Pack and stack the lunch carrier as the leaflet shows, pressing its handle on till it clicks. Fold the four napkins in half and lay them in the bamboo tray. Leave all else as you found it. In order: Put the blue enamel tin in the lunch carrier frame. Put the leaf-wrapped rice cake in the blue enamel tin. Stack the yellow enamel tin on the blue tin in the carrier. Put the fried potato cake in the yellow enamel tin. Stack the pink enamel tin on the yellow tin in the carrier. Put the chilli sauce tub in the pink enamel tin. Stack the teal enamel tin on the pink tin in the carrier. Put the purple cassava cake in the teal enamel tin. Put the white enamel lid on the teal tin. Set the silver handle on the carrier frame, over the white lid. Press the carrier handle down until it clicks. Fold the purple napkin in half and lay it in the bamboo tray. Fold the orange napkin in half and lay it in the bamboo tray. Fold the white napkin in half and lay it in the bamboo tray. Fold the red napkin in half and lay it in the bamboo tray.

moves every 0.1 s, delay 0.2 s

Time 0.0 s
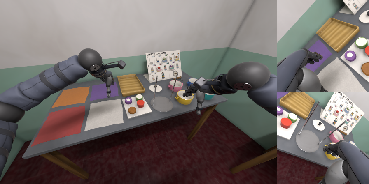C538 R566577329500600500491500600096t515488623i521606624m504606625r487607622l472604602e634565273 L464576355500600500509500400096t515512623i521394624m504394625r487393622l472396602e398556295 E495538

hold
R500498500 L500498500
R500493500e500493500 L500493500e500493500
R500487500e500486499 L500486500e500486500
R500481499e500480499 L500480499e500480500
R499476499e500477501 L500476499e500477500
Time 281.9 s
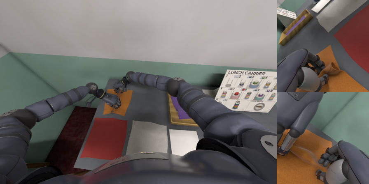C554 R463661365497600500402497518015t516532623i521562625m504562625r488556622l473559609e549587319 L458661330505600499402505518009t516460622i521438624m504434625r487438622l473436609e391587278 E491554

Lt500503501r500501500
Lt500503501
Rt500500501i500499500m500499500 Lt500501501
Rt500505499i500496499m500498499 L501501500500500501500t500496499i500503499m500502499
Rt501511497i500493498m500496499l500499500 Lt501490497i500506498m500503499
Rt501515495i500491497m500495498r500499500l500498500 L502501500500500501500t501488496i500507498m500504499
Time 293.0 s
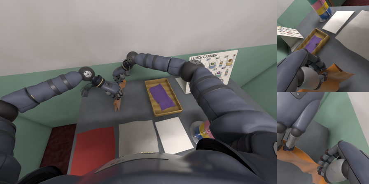C554 R471628365501600500400501507000t516541623i521555625m504555625r488550622l472552609e562568326 L468628330504600501400504507000t515454622i521442625m504443624r488445622l472443609e386572280 E491554

R524493501499494499500 L527492501500495499500e510496512
R524493501500494499500 L527493501501494499500e511496512
R525493501500494498500 L527493500501494499500
R525493501500494498500 L527492500501495499500
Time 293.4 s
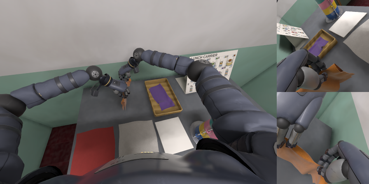C554 R481625366503600500400503498000t516541623i521555625m504555625r488550622l472552609e569567326 L480625331506600502400506500000t515454622i521442625m504443624r488445622l472443609e391571285 E491554

R524494501500494499500 L527492500501495499500
R523495502500495499500e514494498 L527493501501495499500
R523497502499497499500 L526494501501496499500
R522498503499498499500 L525495502501496499500
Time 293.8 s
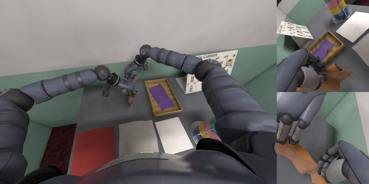C554 R492622366505600501401505489000t516541623i521555625m504555625r488550622l472552609e576566325 L492622331507600504401507491000t515454622i521442625m504443624r488445622l472443609e396571290 E491554

R521499502500498499500 L525497502
R521499503 L524499503501498499500
R521500503500499499500 L523499503e517498511
R521501503500499498500 L523499502501499499500
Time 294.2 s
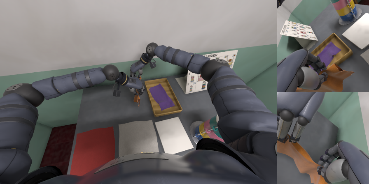C554 R503621367506600501401506485000t516541623i521555625m504555625r488550622l472552609e584565323 L505619332507600505401508486000t515454622i521442625m504443624r488445622l472443609e405571297 E491554

R521500502 L523499503501499499500
R522499502500499499500 L523500503501499499500
R521500502 L524500503501499499500
R521500503500499499500e511495496 L524500502501499499500
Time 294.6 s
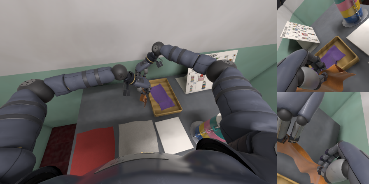C554 R511621369508600502402508484000t516541623i521555625m504555625r488550622l472552609e588565321 L513619333508599506402509484000t515454622i521442625m504443624r488445622l472443609e411570300 E491554

R521500503500498499500 L523499502501499499500
R521500503 L523499503501498499500
R519502502500499499500 L523499503
R517504502 L523501503501499499500
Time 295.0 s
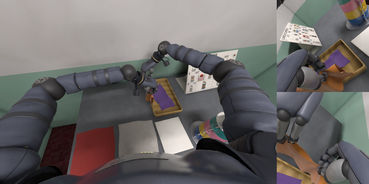C554 R521621370509600502402509482000t516541623i521555625m504555625r488550622l472552609e592563319 L524619334510599507402511483000t515454622i521442625m504443624r488445622l472443609e420571304 E491554

R512507501 L519504503e516500504
R507510501 L514507502
R503511500 L508509501
R500511500 L504512500
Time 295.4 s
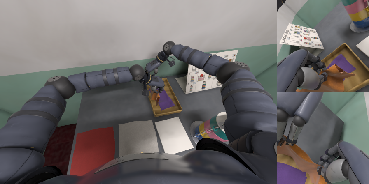C554 R528623371510600502402510481000t516541623i521555625m504555625r488550622l472552609e596564318 L533620336510599508403512481000t515454622i521442625m504443624r488445622l472443609e428572306 E491554

R500511500 L501512500500499499500
R500511500 L500512499
R500510500 L499511500
R500507500 L500508500
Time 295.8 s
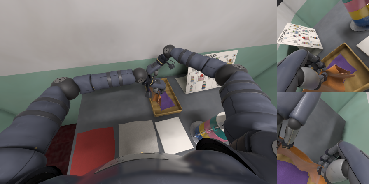C554 R529628371510599502402510481000t516541623i521555625m504555625r488550622l472552609e595567317 L536625336511599508403512481000t515454622i521442625m504443624r488445622l472443609e431574306 E491554

L500504500
R500501499
hold
hold
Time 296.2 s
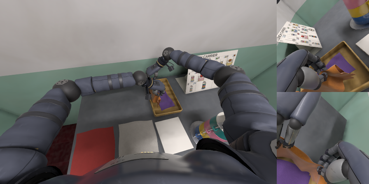C554 R529631371510599502402510481000t516541623i521555625m504555625r488550622l472552609e595568317 L536628336511599508403513480000t515454622i521442625m504443624r488445622l472443609e431576305 E491554

hold
L500500500
hold
hold
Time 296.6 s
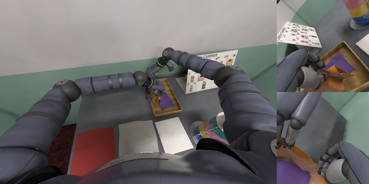C554 R529631371510599502402510481000t516541623i521555625m504555625r488550622l472552609e595568317 L536628336511599508403513480000t515454622i521442625m504443624r488445622l472443609e431576305 E491554

hold
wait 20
R498500500500499500500 L500503499
R497500500500498500500 L500506499
R497500499500497500500 L500508500500498500500
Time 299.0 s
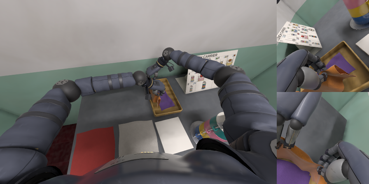C554 R529631371510599502402510481000t517541623i521555625m504555625r488550622l472552609e595568317 L536628336511599508403513480000t515454622i521442625m504443624r488445622l472443609e431576305 E491554

R498500499500496500500 L502509501500497500500
R500500499500496500500 L504508501500497500500
R501500500500497500500 L506506501500497500500t502492497
R501500500500497500500 L507504501500496500500
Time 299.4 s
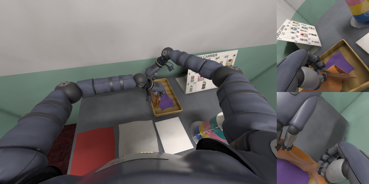C554 R528632371510599503403510476000t517541623i521555625m504555625r488550622l472552609e594569318 L537632336511599509403513477000t515454622i521442625m504443624r488445622l472443609e432578305 E491554

R500500499500497500500 L507503502501496500500
R500500499500497500500 L507503502501496500500
R500500499500496500500 L507504501500496500500
R500500499500496500500 L507504501500496500500
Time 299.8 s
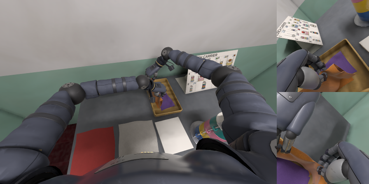C554 R528632370510599503405510472000t517541623i521555625m504555625r488550622l472552609e593569318 L539634337511599510405513472000t515454622i521442625m504443624r488445622l472443609e434580305 E491554

R500501499 L506504502500497500500
L503504501
R499501500500502500500 L499504500500501500500
R499500500500503500500i499491497 L495504499500502500500
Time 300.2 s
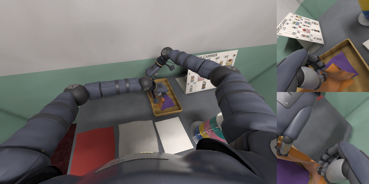C554 R528632370509599503406510468000t517541623i521555625m504555625r488550622l472552609e592569318 L542636338510599510406513467000t515454622i521442625m504443624r488445622l472443609e438582304 E491554

R499500500500503500500 L492503498500503500500
R499500500500504500500l500499500 L492502498500504500500
R499500500500504500500 L492502498500504500500e493495501
R499500500500503500500 L492502498500504500500
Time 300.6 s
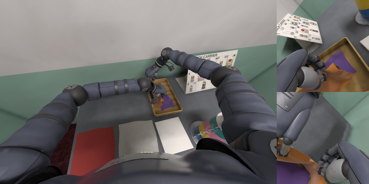C554 R528632370510600503404510472000t516541623i520555625m504555625r488550622l472552609e593569318 L540637337510599509405513472000t515454622i521442625m504443624r488445622l472443609e436582304 E491554

R499501500500503500500 L492502498500504500500
R499501500500503500500 L493502498500503500500
R500500500500502500500r500499500 L495501499500502500500
R500499500500501500500
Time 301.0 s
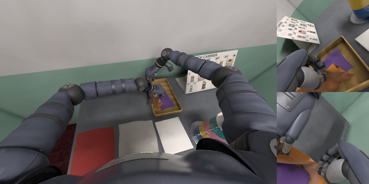C554 R527633370510600502403510476000t516541623i520555625m504555625r488550622l472551609e593570318 L536638337511599509404513476000t515454622i521442625m504443624r488445622l472443609e433581304 E491554

L499500500500501500500
hold
hold
hold
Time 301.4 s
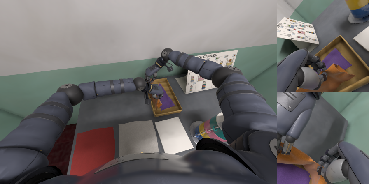C554 R527632370510600502403510478000t516541623i520555625m504555625r488549622l472551609e594570318 L535638336511599509403513478000t515454622i521442625m504443624r488445622l472443609e432581304 E491554

R500500500
hold
hold
hold
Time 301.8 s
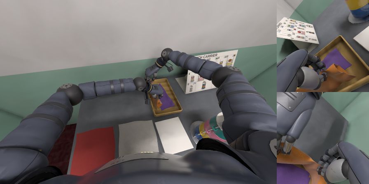C554 R527632370510600502403510478000t516541623i520555625m504555625r488549622l472551609e594570318 L535638336511599509403513478000t515454622i521442625m504443624r488445622l472443609e432581304 E491554

hold
hold
hold
R502501502500501500500 L501501501
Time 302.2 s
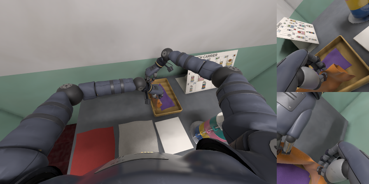C554 R527632370510600502403510478000t516541623i520555625m504555625r488549622l472551609e594570318 L536638336511599509403513478000t515454622i521442625m504443624r488445622l472443609e432581304 E491554

R503502505 L502502503
R505503506500501500500e498497502 L503503505500501500500
R507503506 L504503505
R509504505500502499500 L505504504500501500500
R509506503 L506505503501502499500
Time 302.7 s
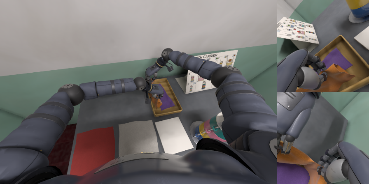C554 R529633372510600502403510479000t516541623i520555625m504555625r488549622l472551609e593569318 L536639338511599509403513479000t515454622i521442625m504443624r488445622l472443609e433581304 E491554

R510507502501502499500 L507505502
R510507502501502499500 L507505502501502499500
R510507501500501499500 L508505501501502498500
R510507502500501499500 L508505501501501498500
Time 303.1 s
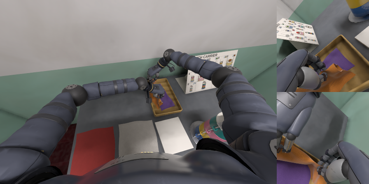C554 R533636374511599502402511482000t516541623i520555625m504555625r488549622l472551609e594570317 L539641339512599509403514481000t515454622i521442625m504443624r488445622l472443609e436583304 E491554

R510507502500502498500 L508506501502502498500
R510507502500502498500 L508506502502502498500
R510508502500502499500 L508505501501502498500
R511508502501502499500 L509505501501502498500
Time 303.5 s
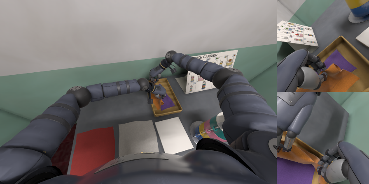C554 R537639375513599502402513484000t516541623i520555625m504555625r488549622l472551609e595571317 L543644340515598511403516484000t515454622i521442625m504443624r488445622l472443609e440585303 E491554

R511508502501502498500 L509506501
R510507502 L508506501501501499500
R509507502500501499500 L508505501502501498500
R509507501500501499500 L507505501501501498500
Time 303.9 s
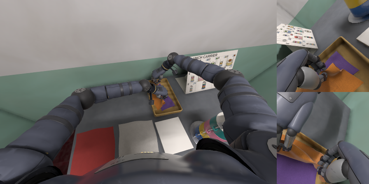C554 R542642376515599502402515487000t516541623i520555625m504555625r488549622l472551609e596572316 L546646341518598512403519487000t515454622i521442625m504443624r488445622l472443609e443587302 E491554

R509508501500501498500 L507505501501501498500
R510507502500501498500 L507505502501501498500
R509507502500501499500 L507505502501501499500
R509507502500501499500 L507505501501501499500
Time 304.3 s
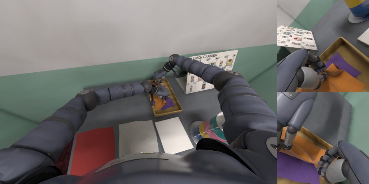C554 R546646376517599502402517488000t516541623i520555625m504555625r488549622l472551609e597573315 L550648341520597513403522489000t515454622i521442625m504443624r488445622l472443609e447589301 E491554

R509507501501501499500 L508505501
R509507501501501499500 L508505501501500499500
R509507501500501499500 L507505501501500499500
R508507502 L507504501
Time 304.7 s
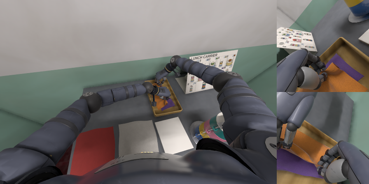C554 R550649377519598502402519490000t516541623i520555625m504555625r488549622l472551609e597574314 L553651342522597514403524490000t515454622i521442625m504443624r488445622l472443609e450591300 E491554

R508506502 L506504501500501499500
R508506501 L506504501
R508505501500501499500 L506504501
R507505501 L506504501
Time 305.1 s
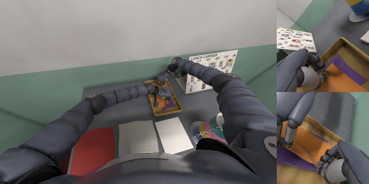C554 R554652378519598502402519491000t516541623i520555625m504555625r488549622l472551609e597576314 L556653342523596514404525491000t515454622i521442625m504443624r488445622l472443609e454593299 E491554

R506505501e499499501 L505504501
R505504501 L505502501
R503502501 L502501501
R501501500
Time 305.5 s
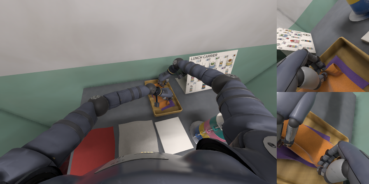C554 R557654378520598501402520492000t516541623i520555625m504555625r488549622l472551609e596576314 L559655343524596514404525491000t515454622i521442625m504443624r488445622l472443609e458594298 E491554

hold
hold
R499498500 L498497499
R498495499 L497494499
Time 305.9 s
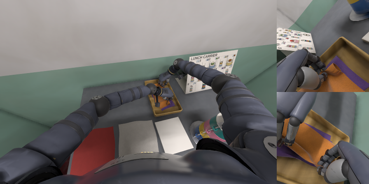C554 R558655379520598502402520492000t516541623i520555625m504555625r488549622l472551609e596576314 L560655343524596514404525491000t515454622i521442625m504443624r488445622l472443609e459594298 E491554

R496492499 L495491499e492492507
R494491499 L494489499500501500500
R494491499 L494488499
R494491498 L494488499
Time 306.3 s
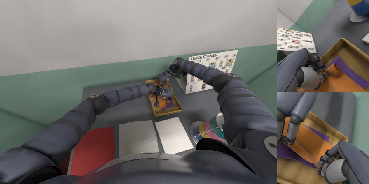C554 R557652378520598502402520492000t516541623i520555625m504555625r488549622l472551609e597575314 L558651343524596514403525492000t515454622i521442625m504443624r488445622l472443609e455592300 E491554

R494491498500501501500 L494489499500500501500
R494491499 L494489498
R494491499 L493489499499500501500
R493491498500500501500 L493489499
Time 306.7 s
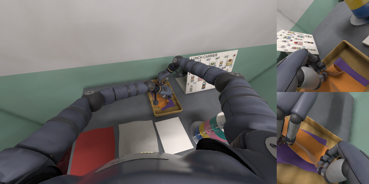C554 R554649378520598502402520492000t516541623i520555625m504555625r488549622l472551609e598574314 L556647342523596514403524492000t515454622i521442625m504443624r488445622l472443609e452590301 E491554

R493492498 L493489499499501501500
R493492499500500501500 L492490498499501502500
R492492499500500502500 L492490498499501502500
R492493498500501502500 L492490499
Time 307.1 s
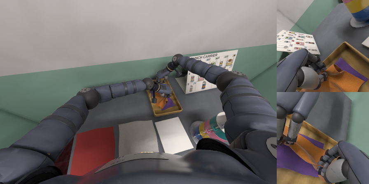C554 R551645377518598502402518493000t516541623i520555625m504555625r488549622l472551609e599572314 L552642342521597513403522493000t515454622i521442625m504443624r488445622l472443609e447586303 E491554

R492494498499502502500 L491491499499501502500
R492494498499502502500 L490493499499502502500
R493495498500503501500 L489495499499503502500
R494496498500503501500 L487497499499503502500
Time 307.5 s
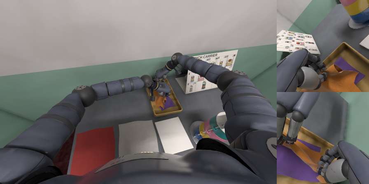C554 R548642377516599501401516494000t516541623i520555625m504555625r488549622l472551609e599572314 L549638341519597511402520494000t515454622i521442625m504443624r488445622l472443609e445584304 E491554

R495497498500503502500 L488498499499504501500
R495498499500504502500 L488499499499504501500
R495499499500504501500 L487500499499504502500
R496499499500504501500e502496500 L488500499499504502500
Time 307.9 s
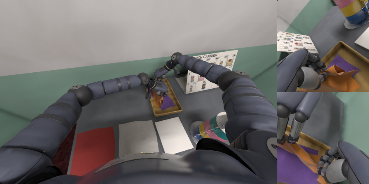C554 R545641376513599500401513499000t516541623i520555625m504555625r488549622l472551609e600571313 L543637341518598509402518499000t515454622i521442625m504443624r488445622l472443609e441583304 E491554

R497500499 L489500500499504502500
R497499499500502501500 L492500500
L496500499499501501500
hold
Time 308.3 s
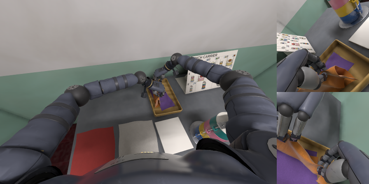C554 R543641375512599499401512504000t516541623i520555625m504555625r488549622l472551609e601571313 L538638341515599507401515504000t515454622i521442625m504443624r488445622l472443609e438583304 E491554

L500500500
hold
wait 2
R502501500500500499500 L501502500501500499500
R503503501 L502505501501501498500
